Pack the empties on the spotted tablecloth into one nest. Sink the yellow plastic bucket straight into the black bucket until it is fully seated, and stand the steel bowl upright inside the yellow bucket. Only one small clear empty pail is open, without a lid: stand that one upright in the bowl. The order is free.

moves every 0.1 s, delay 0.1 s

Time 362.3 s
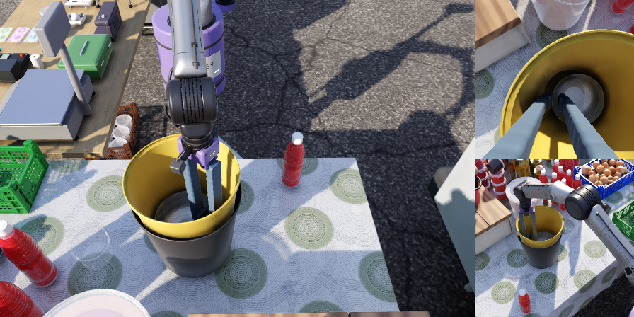C548 R481715390500600500419500558017e469567489

R499448501
R499448501
R500449501
R500451501
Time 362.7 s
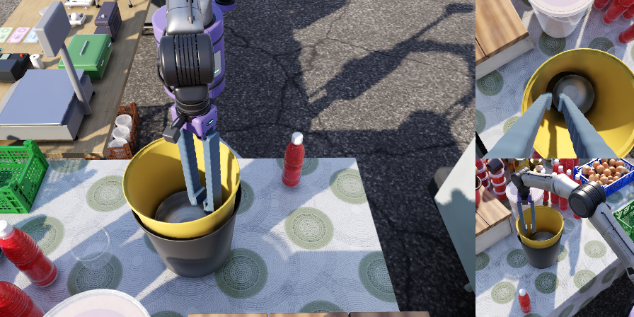C548 R481693390500600499419500558017e468560494

R500454501
R499464501
R499475501
R499488501
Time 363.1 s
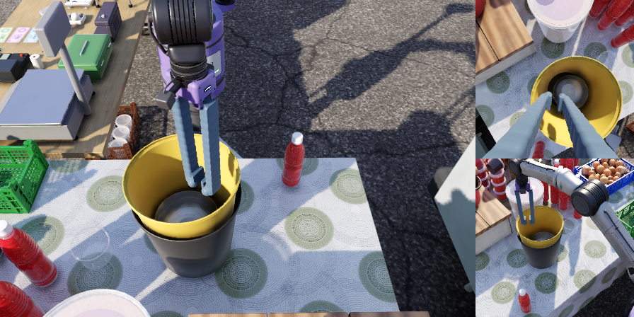C548 R482674390500600500419500558017e468556497

hold
hold
hold
R488498500500500500540
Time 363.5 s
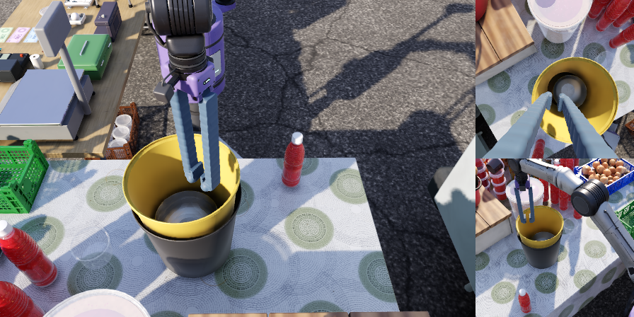C548 R481671390500600500419500558017e468557497

R475498501500499500540
R460498501500498500540
R450498501499497500540
R446498501500497500540
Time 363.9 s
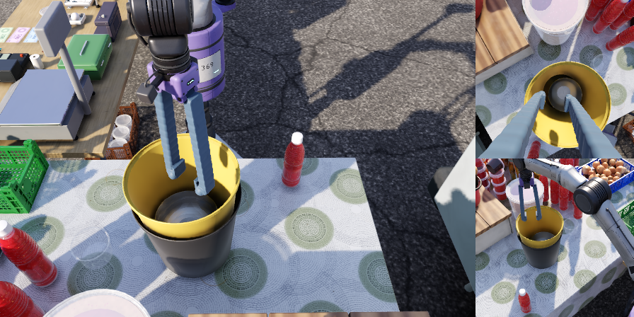C548 R472671390500600500418500557060e463556497

R443498501500497500540
R444499500500497500540
R444498501500497501540
R444498501500497502530
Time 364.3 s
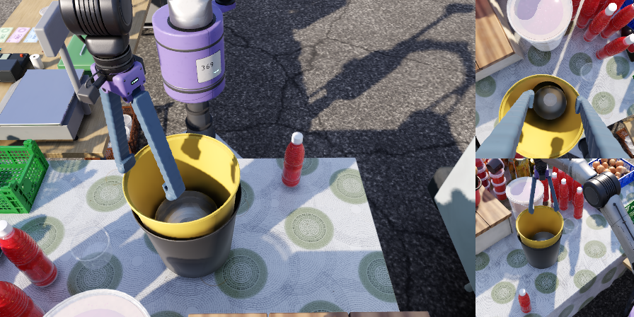C548 R448671390501600500415501553135e450555497

R444499501500497501500
R445499501500497501500
R444501501500497501500
R446506501500497501500
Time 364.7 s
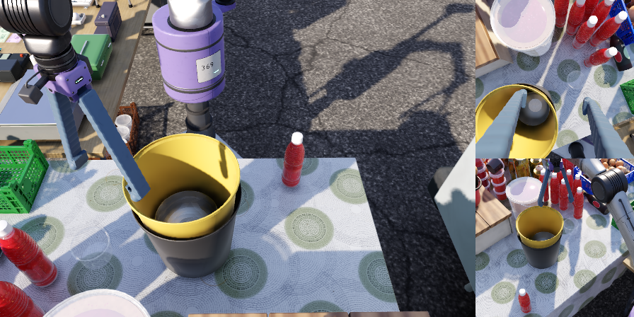C548 R423671390501600500413501549165e438558496

R447512501500497501500
R452523501499497502500
R461533501499498502500
R473543501500498501500
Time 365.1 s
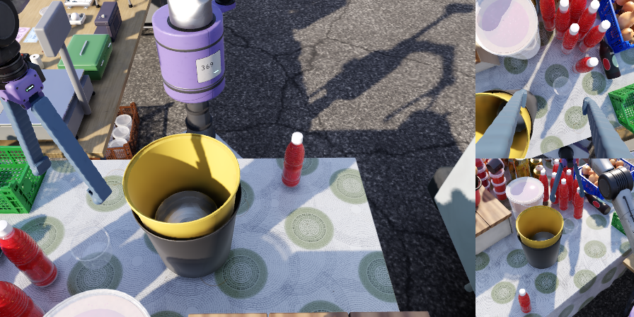C548 R401677390501600500411501545165e426564495

R482550499500497501500
R491553500499497502500
R497552501499497502500
R499552501499497501500
